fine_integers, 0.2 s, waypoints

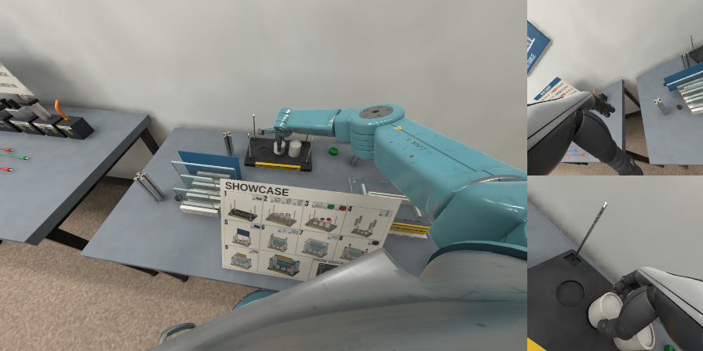R 669 -300 846, 0 0 -100, 88 -48 0, 43, tips 16 17 124, 25 75 126, 6 75 125. L 424 377 1213, 0 0 -100, -100 0 0, 96, tips 15 12 123, 21 -106 124, 4 -106 125. Base. Head -20 52. Camera 128 -26 1388, 58 -21 -79, -34 -94 0
66944,-30047,84649,-26989,-16061,6,4269,1636,1728,12414,2461,7538,12555,598,7456,12526,42354,37719,121256,22188,-22200,5,9600,1519,1203,12308,2117,-10568,12423,411,-10621,12529,0,0,0,-3467,9064

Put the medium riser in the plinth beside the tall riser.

66945,-30055,84226,-26991,-16058,2,2777,1844,4383,11727,2290,6170,12301,630,6087,12095,42337,37727,121259,22190,-22199,4,9600,1519,1203,12308,2117,-10568,12423,411,-10621,12529,-26,-11,-3,-3460,9062
